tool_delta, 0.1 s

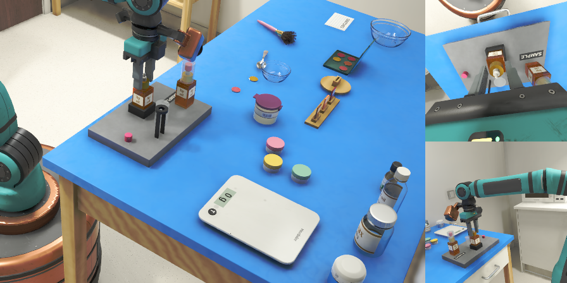R -73 728 1138, 0 100 0, 49 0 87, 36. Camera 845, 8 62 78, 99 -13 0

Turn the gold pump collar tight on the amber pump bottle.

R500501500500500433500
